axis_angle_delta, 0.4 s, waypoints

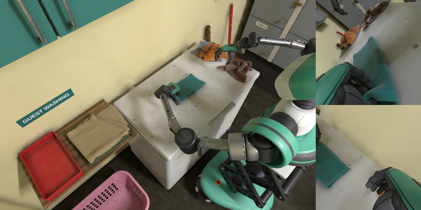R 520 -203 1001, 4 14 -99, 97 25 8, 55, tips 15 12 124, 21 82 125, 4 82 125, -13 82 121, -28 84 109. L 594 128 869, 14 -14 -98, -7 99 -15, 20, tips 15 -30 124, 21 -65 125, 4 -65 126, -13 -65 122, -28 -67 109. Base. Camera 60 692 1906, 44 -35 -83, -66 -75 -4

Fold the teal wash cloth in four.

right position: 0.1 0.0 0.0; gripper: 5.5; thumb: 0.0 0.0 0.0; index: 0.0 0.0 0.0; middle: 0.0 0.0 0.0; ring: 0.0 0.0 0.0; little: 0.0 -0.1 0.0
left position: 0.0 0.1 -0.3; rotation: -0.72 0.02 -0.69 0.7; gripper: 0.0; thumb: 0.5 -4.2 -2.1; index: -0.1 2.3 -0.9; middle: 0.1 1.2 -0.6; ring: 0.0 0.5 0.0; little: 0.0 0.5 0.0
base: 0.0 0.0 0.0
